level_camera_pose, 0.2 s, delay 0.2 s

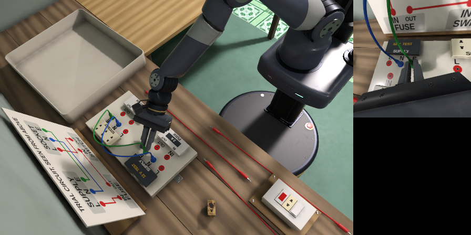R -147 795 366, -32 70 -64, -90 0 45, 9. Camera 853, -5 86 51, 100 6 0
R463699342468570436410500545009

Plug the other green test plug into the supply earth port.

R464703342468571437410500545000
